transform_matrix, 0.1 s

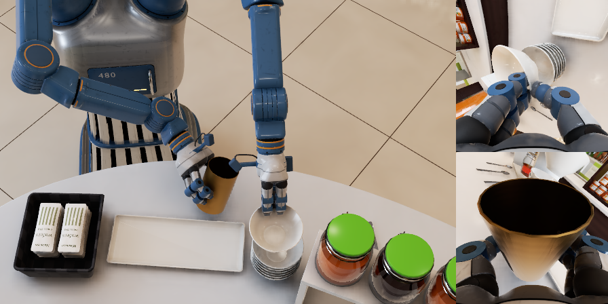R 597 220 88, 77 54 -35, 64 -67 37, 66, tips 0 -45 115, 15 44 117, -15 43 117. L 717 334 196, 64 0 -77, -77 1 -64, 0, tips 0 9 114, 14 -10 120, -15 -10 120. Camera 1421 135 1436, -56 8 -82, 11 99 2
right matrix: 0.036 0.641 0.767 0.597 0.508 -0.672 0.539 0.220 0.861 0.370 -0.350 0.088; gripper: 0.066; thumb: 0.000 -0.045 0.115; index: 0.015 0.044 0.117; middle: -0.015 0.043 0.117
left matrix: -0.011 -0.767 0.642 0.717 -1.000 0.010 -0.005 0.334 -0.002 -0.642 -0.767 0.196; gripper: 0.000; thumb: 0.000 0.009 0.114; index: 0.014 -0.010 0.120; middle: -0.015 -0.010 0.120

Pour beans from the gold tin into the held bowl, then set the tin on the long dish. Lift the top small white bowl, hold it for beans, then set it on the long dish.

right matrix: 0.036 0.640 0.767 0.597 0.507 -0.673 0.538 0.220 0.861 0.370 -0.349 0.088; gripper: 0.051; thumb: 0.000 -0.020 0.108; index: 0.015 0.022 0.112; middle: -0.015 0.020 0.111
left matrix: -0.009 -0.766 0.643 0.717 -1.000 0.009 -0.004 0.334 -0.002 -0.643 -0.766 0.196; thumb: 0.000 -0.009 0.100; index: 0.017 0.011 0.105; middle: -0.017 0.011 0.105
